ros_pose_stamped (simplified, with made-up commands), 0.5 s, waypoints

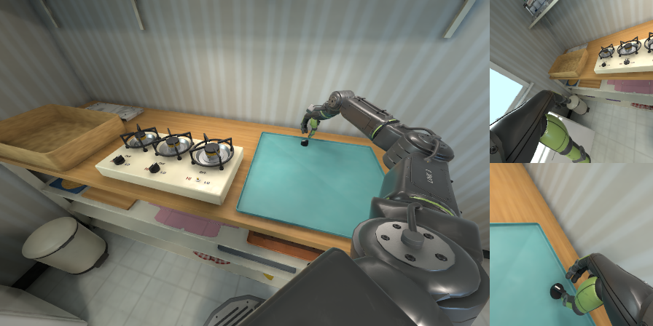R 504 -649 931, -1 0 -100, 96 -28 -1, 27, tips 15 26 124, 24 68 125, 6 67 125, -10 40 66, -22 39 60. L 303 387 1289, 0 0 -100, -100 0 0, 96, tips 15 12 123, 21 -106 124, 4 -106 125, -13 -107 122, -28 -104 102. Base. Head -32 43. Camera 91 -44 1360, 62 -38 -68, -52 -85 0
right_pose: {position: {x: 0.5041, y: -0.6493, z: 0.9311}, orientation: {x: -0.799, y: -0.602, z: 0.006, w: 0.002}}
right_gripper: {position: 0.0267}
right_thumb: {thumb_x: 0.0153, thumb_y: 0.0258, thumb_z: 0.1240}
right_index: {index_x: 0.0240, index_y: 0.0676, index_z: 0.1252}
right_middle: {middle_x: 0.0064, middle_y: 0.0674, middle_z: 0.1250}
right_ring: {ring_x: -0.0099, ring_y: 0.0401, ring_z: 0.0662}
right_little: {little_x: -0.0216, little_y: 0.0387, little_z: 0.0599}
left_pose: {position: {x: 0.3032, y: 0.3867, z: 1.2893}, orientation: {x: 0.707, y: -0.707, z: 0.000, w: 0.000}}
left_gripper: {position: 0.0960}
left_thumb: {thumb_x: 0.0150, thumb_y: 0.0120, thumb_z: 0.1231}
left_index: {index_x: 0.0211, index_y: -0.1056, index_z: 0.1242}
left_middle: {middle_x: 0.0040, middle_y: -0.1062, middle_z: 0.1253}
left_ring: {ring_x: -0.0126, ring_y: -0.1069, ring_z: 0.1215}
left_little: {little_x: -0.0281, little_y: -0.1044, little_z: 0.1022}
base: {forward: 0.0000, left: 0.0000, turn_left: 0.000}
head: {pan: -0.550, tilt: 0.750}

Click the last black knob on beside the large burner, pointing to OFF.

right_pose: {position: {x: 0.5040, y: -0.6501, z: 0.8987}, orientation: {x: -0.796, y: -0.605, z: 0.004, w: -0.002}}
right_gripper: {position: 0.0169}
right_thumb: {thumb_x: 0.0153, thumb_y: 0.0353, thumb_z: 0.1218}
right_index: {index_x: 0.0228, index_y: 0.0624, index_z: 0.1240}
right_middle: {middle_x: 0.0064, middle_y: 0.0624, middle_z: 0.1238}
right_ring: {ring_x: -0.0099, ring_y: 0.0401, ring_z: 0.0640}
right_little: {little_x: -0.0215, little_y: 0.0398, little_z: 0.0576}
left_pose: {position: {x: 0.3033, y: 0.3866, z: 1.2893}, orientation: {x: 0.707, y: -0.707, z: 0.000, w: 0.001}}
